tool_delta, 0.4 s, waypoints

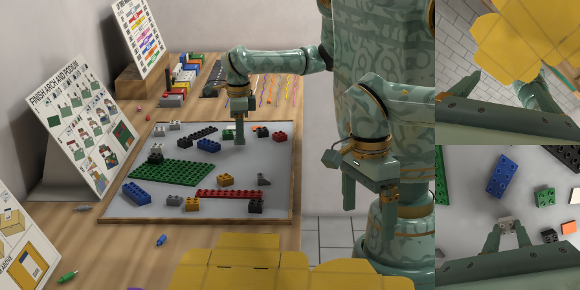R 23 688 1762, -1 100 0, 3 0 100, 31. L 225 567 1040, 0 100 0, -35 0 94, 110. Base. Camera 736, -2 37 93, 100 6 0

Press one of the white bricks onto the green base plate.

R584396480501500534469 L501500500 B500500500
